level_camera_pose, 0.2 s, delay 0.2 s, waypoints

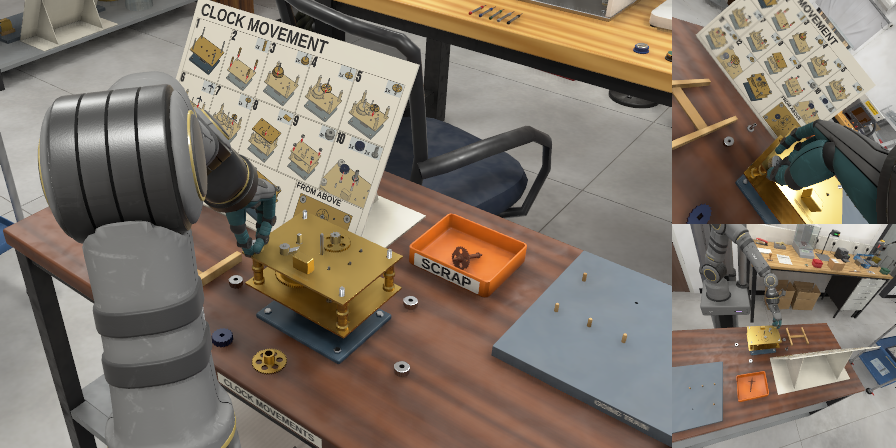R -104 583 796, 0 100 -1, 51 1 86, 6, tips 14 29 105, 20 61 105, 4 33 100. Base. Camera 702, 0 57 82, 100 1 0
R474646449500600499551501586006t500500500i500500500m500500500 B500500500

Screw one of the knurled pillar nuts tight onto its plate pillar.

R474646450500600500550500586003t499507499i500498500m501507505
